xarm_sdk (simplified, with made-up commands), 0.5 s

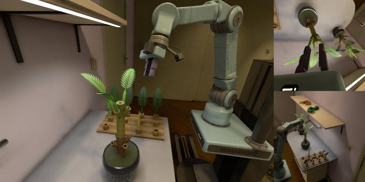R 482 331 1202, 16 39 -91, -58 78 23, 23. Base. Camera 469 763 1313, 13 -91 -38, -99 -15 3
arm.set_servo_cartesian([481.7, 331.4, 1202.3, 165.8, 20.6, -148.6])
arm.set_gripper_position(271)
base.move(0.0, 0.0, 0.0)

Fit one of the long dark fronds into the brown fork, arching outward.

arm.set_servo_cartesian([500.9, 210.9, 1171.0, 153.3, 11.5, -174.1])
base.move(-0.1, 0.0, 0.0)
